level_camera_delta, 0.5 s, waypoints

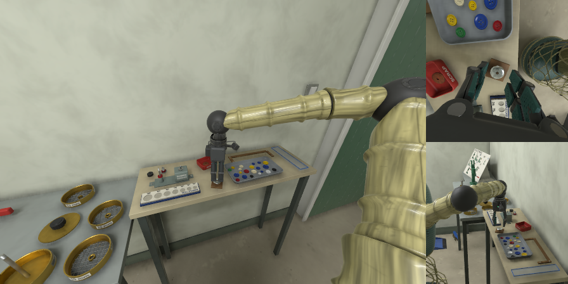R 19 401 485, -1 100 1, -7 1 -100, 46. Camera 465, 0 46 89, 100 0 0

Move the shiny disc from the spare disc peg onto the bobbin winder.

R498531499500500500500
